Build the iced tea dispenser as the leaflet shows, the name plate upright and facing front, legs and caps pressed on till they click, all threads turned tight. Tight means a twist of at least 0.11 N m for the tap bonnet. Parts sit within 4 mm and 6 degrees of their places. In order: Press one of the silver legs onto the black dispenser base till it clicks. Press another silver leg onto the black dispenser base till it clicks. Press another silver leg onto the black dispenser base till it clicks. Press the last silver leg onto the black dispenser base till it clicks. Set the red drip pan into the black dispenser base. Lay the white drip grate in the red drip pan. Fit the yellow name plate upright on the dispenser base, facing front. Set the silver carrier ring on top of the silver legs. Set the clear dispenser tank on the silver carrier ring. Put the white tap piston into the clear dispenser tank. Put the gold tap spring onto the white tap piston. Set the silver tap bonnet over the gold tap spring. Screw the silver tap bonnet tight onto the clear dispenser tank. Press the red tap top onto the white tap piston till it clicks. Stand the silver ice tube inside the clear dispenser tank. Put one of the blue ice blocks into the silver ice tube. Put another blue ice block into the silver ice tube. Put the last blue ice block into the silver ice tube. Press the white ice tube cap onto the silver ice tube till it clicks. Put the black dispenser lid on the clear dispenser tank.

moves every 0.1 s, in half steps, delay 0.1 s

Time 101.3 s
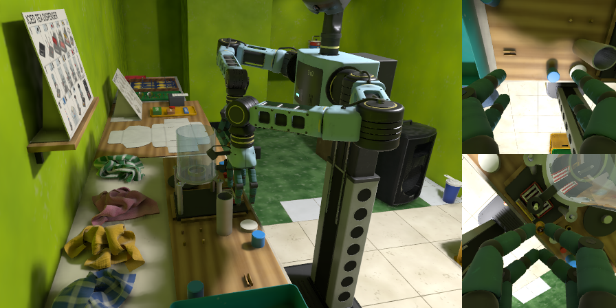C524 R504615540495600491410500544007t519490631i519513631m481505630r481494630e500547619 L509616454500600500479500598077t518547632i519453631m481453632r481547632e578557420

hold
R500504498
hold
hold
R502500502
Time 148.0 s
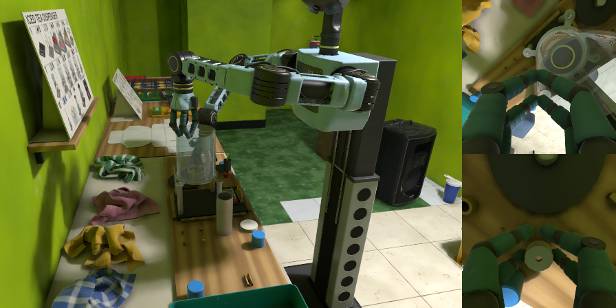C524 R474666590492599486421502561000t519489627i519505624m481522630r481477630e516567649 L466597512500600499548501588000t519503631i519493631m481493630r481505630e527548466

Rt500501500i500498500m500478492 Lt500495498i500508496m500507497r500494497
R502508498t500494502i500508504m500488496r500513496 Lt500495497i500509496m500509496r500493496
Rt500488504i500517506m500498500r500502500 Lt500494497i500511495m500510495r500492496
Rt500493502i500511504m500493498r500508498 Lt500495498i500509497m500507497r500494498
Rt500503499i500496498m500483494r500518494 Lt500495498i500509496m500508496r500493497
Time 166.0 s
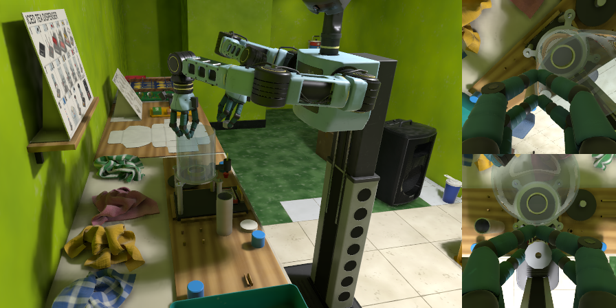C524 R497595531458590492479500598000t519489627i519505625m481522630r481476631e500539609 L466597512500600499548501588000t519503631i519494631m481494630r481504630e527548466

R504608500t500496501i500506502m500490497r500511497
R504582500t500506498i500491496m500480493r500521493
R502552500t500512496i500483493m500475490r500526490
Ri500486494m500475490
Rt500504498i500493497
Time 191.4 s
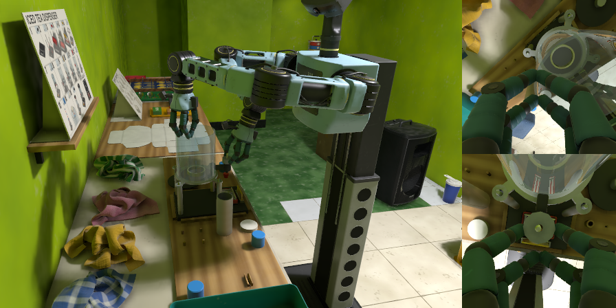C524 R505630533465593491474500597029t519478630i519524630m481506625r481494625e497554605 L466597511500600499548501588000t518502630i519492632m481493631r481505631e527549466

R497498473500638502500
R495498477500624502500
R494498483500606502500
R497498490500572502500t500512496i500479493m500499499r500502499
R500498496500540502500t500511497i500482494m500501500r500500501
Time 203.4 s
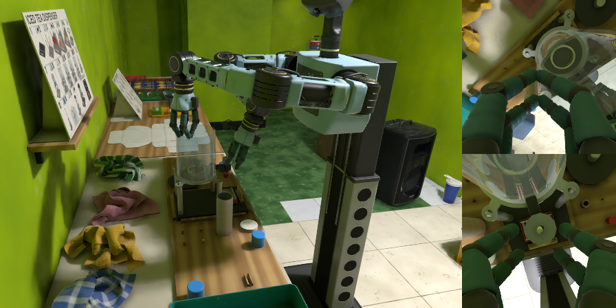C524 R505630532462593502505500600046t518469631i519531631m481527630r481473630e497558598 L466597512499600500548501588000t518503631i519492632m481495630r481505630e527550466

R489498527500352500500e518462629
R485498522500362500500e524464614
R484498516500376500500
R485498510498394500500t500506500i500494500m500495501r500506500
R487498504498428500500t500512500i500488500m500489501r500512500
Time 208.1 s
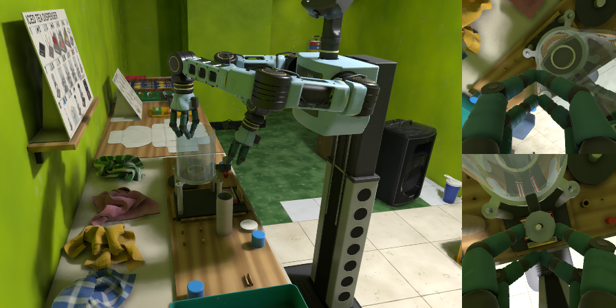C524 R506630532463593503507500600028t518479630i519523631m481506626r481495625e497558597 L466597512499600500548501588000t518502630i519492632m481494631r481505631e527550466

R499498494500532502500i499466484
hold
R496498498
Lm500507497
hold
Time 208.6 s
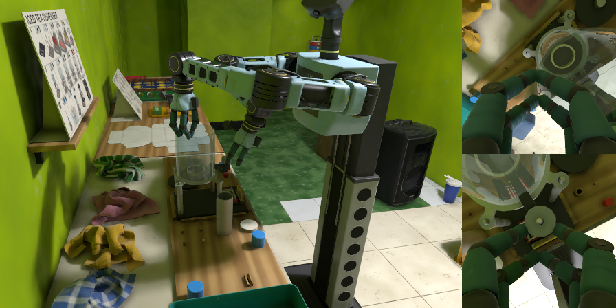C524 R506630531464593511527500596024t518482630i519522631m481506626r481495625e498560593 L466597511499600500548501588000t518502630i519492632m481495630r481505630e527550466

hold
R494498499500508500500
R494498497500518500500
R493498495500528500500
R493500493500532502500
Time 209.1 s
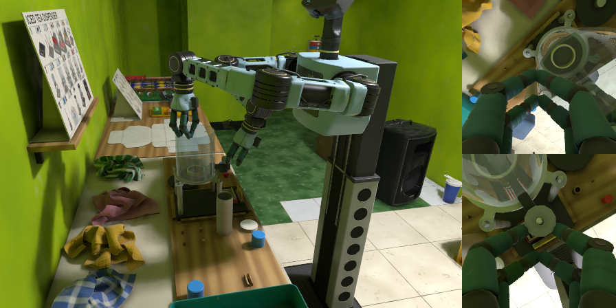C524 R506630530465593513533499594024t518482630i519522631m481506626r481495625e498560592 L466597511499600500548501588000t518502630i519492632m481494630r481505630e527550466

R493500495500532502500
R493500495500530502500
R492498497500522500500t501515494i499468484
hold
Rt501514495i499470484m500484491r500516491
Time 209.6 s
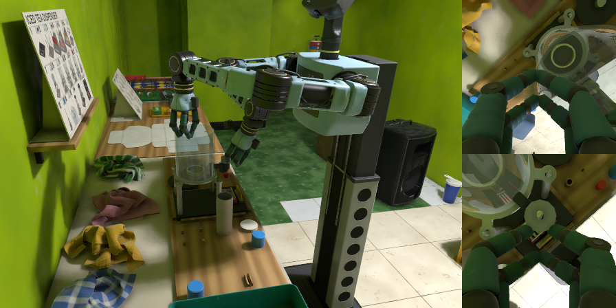C524 R506630529468593519550499587015t518486628i519517630m481506626r481495625e499562589 L466597511499600500548501588000t518501630i519492632m481495630r481505630e527550466

Ri499471485
Ri499471485
Ri499471485
hold
hold
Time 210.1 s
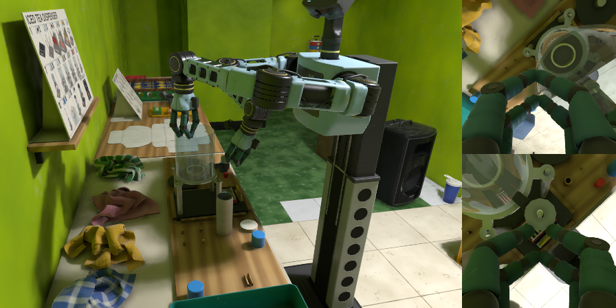C524 R506630529469593520552499585011t519488629i519515629m481505626r481495626e499562588 L466597511499600500548501588000t518501630i519492632m481495630r481505631e527550466

hold
Ri499472485
hold
hold
hold
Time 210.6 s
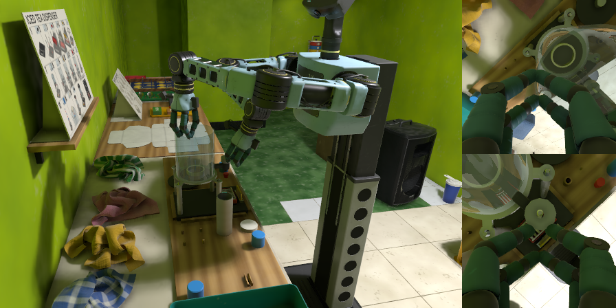C524 R506630529469593520552499585011t519488629i519515629m481505626r481495626e499562588 L466597511499600500548501588000t518501630i519492632m481495630r481505630e527550466

Ri499472486m500484492r500516492
Ri499473486
hold
Rt500511496i499474487m500485492r500515492
Rt500510496i499476488m500487493r500513493
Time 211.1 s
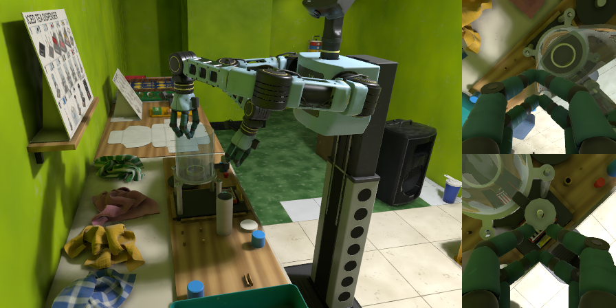C524 R506630529469593520552499585011t518488629i519515629m481505627r481495627e499562588 L466597511499600500548501588000t518501630i519492632m481495630r481505630e527550466

Rt500509497i499477489m500489494r500511494
Rt501505499i499482493m500494497r500506497
Rt501501500i499488496m500499500r500501500
Rt501498501i499494499m500505502r500495502
Ri499494498
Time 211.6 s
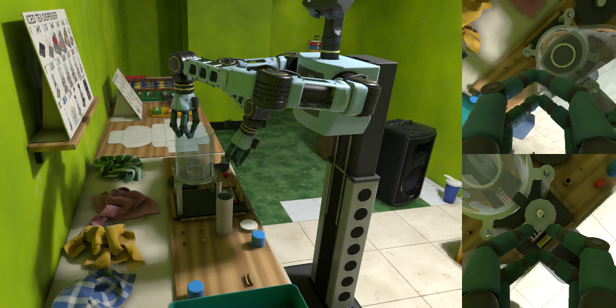C524 R506630529469593520552499585012t518488630i519516630m481506627r481494627e499562588 L466597511499600500548501588000t518501630i519492632m481495630r481505630e527550466

Rt500499500i499493498
Ri499493497
Ri499492498
Ri499492498
Ri499495499
Ri500499500
Rt500498500i500502500m500502500r500498500
Rt500496500i500503500m500504500r500496500
Rt500491501i500508500m500510501r500490501
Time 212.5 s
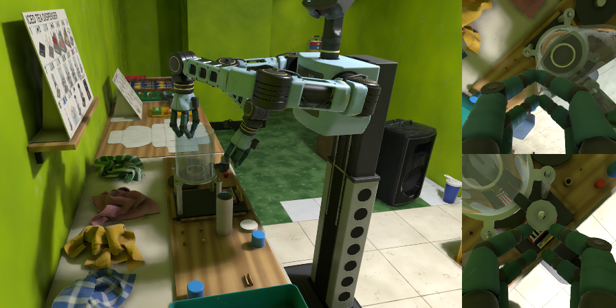C524 R506630529468593520552499585018t518485630i519519630m481511629r481489629e499562588 L466597511499600500548501588000t518501630i519492632m481495630r481505631e527550466

Rt500487501i500515500m500516502r500484502
Rt500489501i500515500m500514502r500485502
Ri500510500m500510501r500489501
Ri500500501m500506501
Rt500498500i500496500
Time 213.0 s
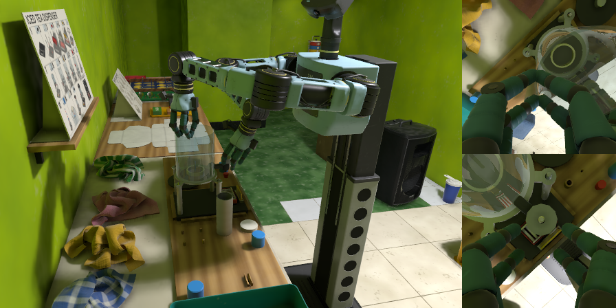C524 R505630529468593520552499585047t518471631i519535630m481527631r481473631e499562589 L466597511499600500548501588000t518501630i519492632m481495630r481505630e527550466

Rt500499500i500496500
hold
R502500502500492500500
R501500508500474500500
R502500514498452500500
R502500520498430500500
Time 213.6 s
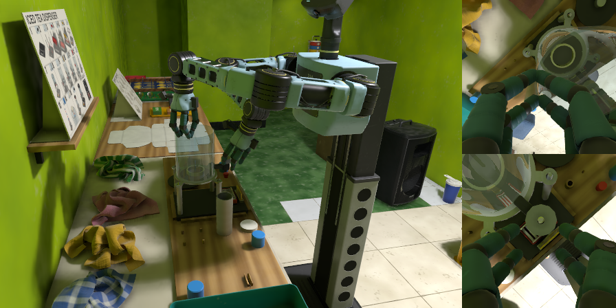C524 R505630530467593519548499588045t518470631i519531631m481530631r481470631e498562589 L466597511499600500548501588000t518501630i519492632m481495630r481505630e527550466

R499500526500414500500
R498500530500402500500
R496500530500398500500
R494500530500398500500
R493498525500404500500
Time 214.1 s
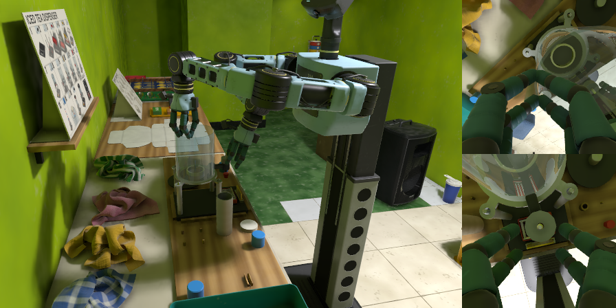C524 R505630534463593498493500600045t518470631i519531631m481530631r481470631e497557603 L466597511499600500548501588000t518501630i519492632m481495630r481505630e527550466

R494498519500414500500e512476582
R494498513500432500500
R497498508500456502500
hold
R500500500500492500500
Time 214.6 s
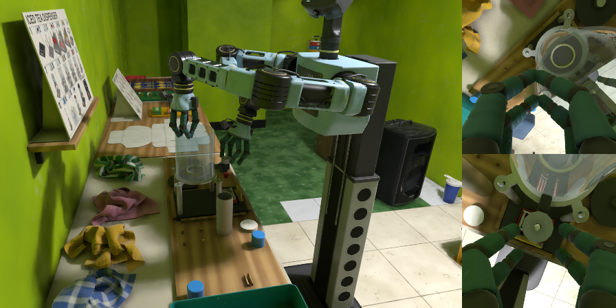C524 R503630537469593478442500582045t518470631i519531631m481530631r481470631e499553618 L466597512499600500548501588000t518501630i519492632m481494630r481505630e527550466

hold
hold
hold
R498502500500490500500
R496504500500482500500
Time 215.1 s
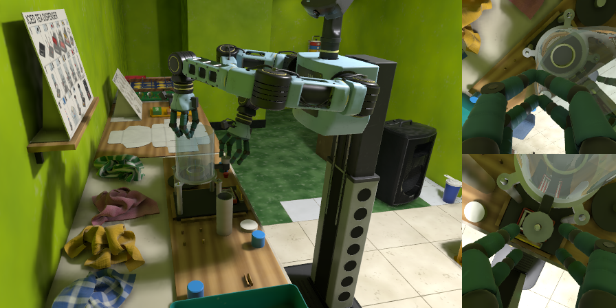C524 R503630537470593477439500579045t518470631i519531631m481530631r481470631e499553619 L466597512499600500548501588000t518501630i519492632m481495630r481505630e527550466

R496504500500476500500
R498502502500478500500t500506500i500495500m500494500r500505500
Rt500512500i500489500m500488500r500511500
R500500500t500512500i500489500m500488500r500511500
Rt500501500i500489500m500494500r500510500
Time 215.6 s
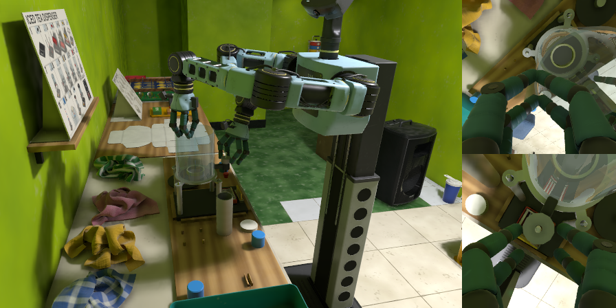C524 R503630537473593474430500571035t518475631i519527631m481525631r481474631e500553621 L466597512499600500548501588000t518501630i519492632m481495630r481505630e527550466

R500500500500502500500t500498500i500501500m500495500r500504501
Rt500501499i500499499m500499499r500501500
Rt500513496i500488496m500488495r500510496
Rt500520493i500475491m500477490r500521490
Rt500524490i500467485m500472485r500527485
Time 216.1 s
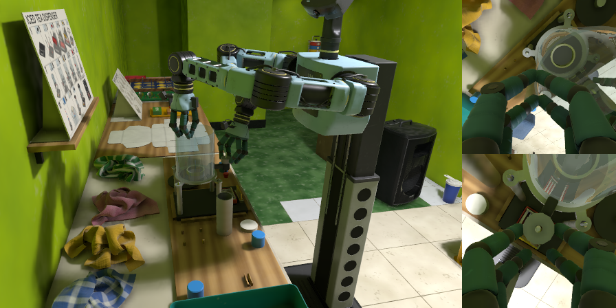C524 R503630537473593474430500571031t518477631i519524631m481515630r481484630e500553621 L466597512499600500548501588000t518501630i519492632m481495630r481504630e527550466

Rt500523491m500480489r500519489
Ri500467485m500484491r500516491
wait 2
R500500500500504500500
R500500498500510500500
R502500498500514500500
R502500498500516500500
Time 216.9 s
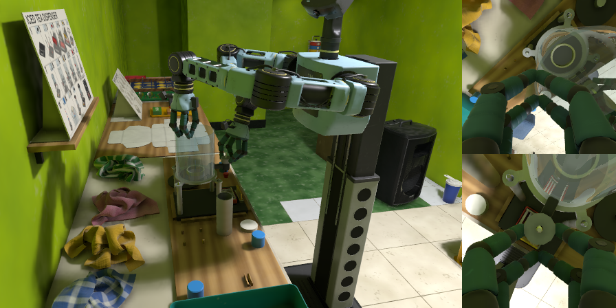C524 R503631537473593474431500572028t518479630i519523631m481504626r481494626e500553621 L466597512499600500548501588000t518502630i519492632m481495630r481505630e527550466

R502500498
R500500498500508500500
hold
hold
hold
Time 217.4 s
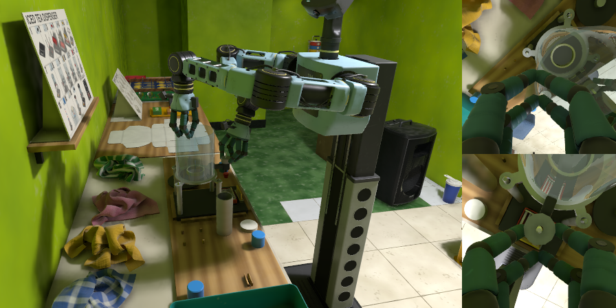C524 R503631537471593476436500577028t518479630i519523631m481504626r481494626e499554619 L466597512499600500548501588000t518502630i519492632m481495630r481505630e527550466

R500500502500500500500 L502506498
R500500502500496500500 L502504498
R500500502500494500500 L502500498
hold
L502500500
R502500498 L502500500
